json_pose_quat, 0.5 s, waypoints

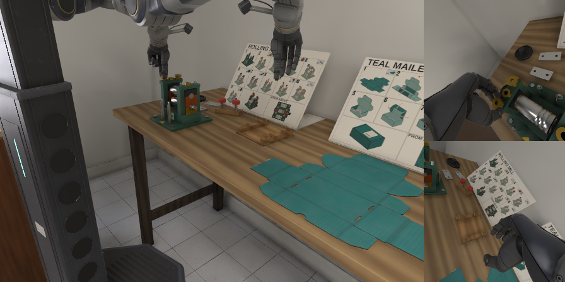R 375 -374 247, 0 0 -100, 94 35 0, 44, tips 15 17 124, 22 76 126, 4 76 126, -13 76 121, -27 78 109. L 408 105 178, 0 0 -100, -66 -76 0, 20, tips 15 -30 124, 24 -64 125, 6 -64 125, -10 -40 65, -21 -39 59. Base. Camera -405 -717 411, 74 54 -41, 59 -81 0
{"right": {"position": [0.375, -0.374, 0.247], "rotation": [0.001, 0.570, 0.821, 0.000], "gripper": 0.044, "thumb": [0.015, 0.017, 0.124], "index": [0.022, 0.076, 0.126], "middle": [0.004, 0.076, 0.126], "ring": [-0.013, 0.076, 0.121], "little": [-0.027, 0.078, 0.109]}, "left": {"position": [0.408, 0.105, 0.178], "rotation": [0.000, -0.937, 0.350, 0.001], "gripper": 0.020, "thumb": [0.015, -0.030, 0.124], "index": [0.024, -0.064, 0.125], "middle": [0.006, -0.064, 0.125], "ring": [-0.010, -0.040, 0.065], "little": [-0.021, -0.039, 0.059]}, "base": [0.000, 0.000, 0.000]}

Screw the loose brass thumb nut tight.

{"right": {"index": [0.021, 0.077, 0.126]}, "left": {"position": [0.408, 0.105, 0.179], "rotation": [0.001, -0.918, 0.397, 0.002], "gripper": 0.004, "thumb": [0.016, -0.040, 0.122], "index": [0.023, -0.060, 0.124], "middle": [0.006, -0.060, 0.124], "ring": [-0.010, -0.040, 0.059], "little": [-0.020, -0.039, 0.055]}}
